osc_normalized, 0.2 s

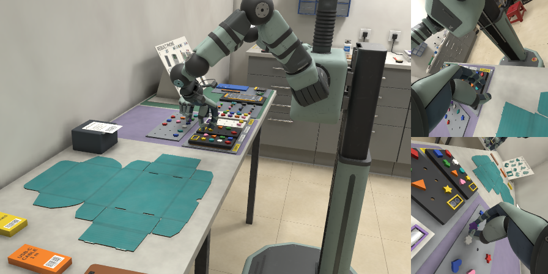R 515 38 46, 1 1 -100, 2 100 1, 7, tips 13 25 104, 13 52 105, 6 37 55, -8 35 49. L 372 286 116, -1 0 -100, 51 86 0, 21, tips 12 -23 105, 20 -56 105, 5 -56 106, -8 -34 55. Base. Camera 48 1477 557, 25 -90 -36, -96 -28 4

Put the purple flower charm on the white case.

[-0.250, -0.138, 0.004, 0.000, 0.000, 0.000, 1.00, 0.000, 0.000, 0.000, 0.000, 0.000, 0.000, 0.000, 0.000, 0.000, 0.000, 0.000, 0.000, 0.000, 0.000, 0.000, 0.000, 0.000, 0.000, 0.47, 0.000, 0.000, 0.000, 0.000, 0.000, 0.000, 0.000, 0.000, 0.000, 0.000, 0.000, 0.000, 0.000, 0.000, 0.000]
